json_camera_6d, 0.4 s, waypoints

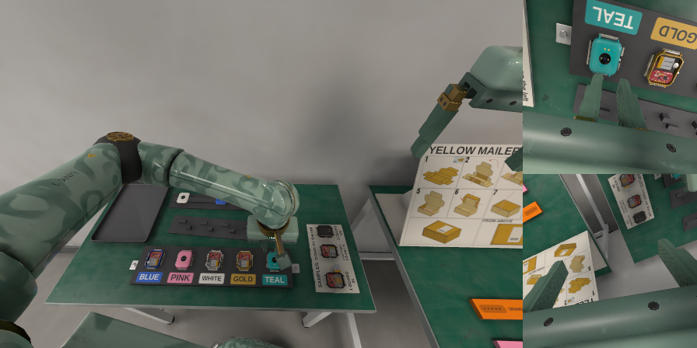R 282 -28 274, 0 68 74, -98 -16 15, 110. L 25 192 531, 0 68 73, -100 -2 2, 19. Base. Camera 583, 0 -68 -74
{"right": {"position": [0.282, -0.028, 0.274], "rotation": [-0.221, 0.719, -0.659, -0.975, -0.163, 0.149], "gripper": 0.110}, "left": {"position": [0.025, 0.192, 0.531], "rotation": [-0.031, 0.733, -0.679, -1.000, -0.020, 0.024], "gripper": 0.019}, "base": [0.000, 0.000, 0.000]}

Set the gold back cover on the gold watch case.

{"right": {"position": [0.282, -0.028, 0.275], "rotation": [-0.221, 0.718, -0.660, -0.975, -0.163, 0.149], "gripper": 0.110}, "left": {"position": [-0.042, 0.089, 0.615], "rotation": [-0.040, 0.731, -0.681, -0.999, -0.025, 0.031], "gripper": 0.046}, "base": [0.000, 0.000, 0.000]}
